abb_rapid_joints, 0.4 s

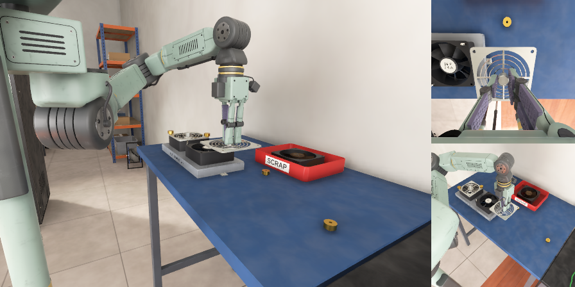R joints -46 108 65 125 61 99 -71, 543 -132 127, 0 -1 -100, -25 -97 1, 20. Torso joints 579. Base. Camera 95 -542 255, 68 70 -24, 72 -69 1
MoveAbsJ [-45.5,107.6,65.0,125.0,60.8,98.6,-71.0], vmax, fine, tool0;
g_MoveTo 20.0;
Set_torso [578.7];
Set_base [0.0,0.0,0.0];

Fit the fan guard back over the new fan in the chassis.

MoveAbsJ [-58.4,105.5,64.9,123.5,62.6,101.1,-56.6], vmax, fine, tool0;
g_MoveTo 11.8;
Set_torso [579.7];
Set_base [-0.1,0.2,0.0];
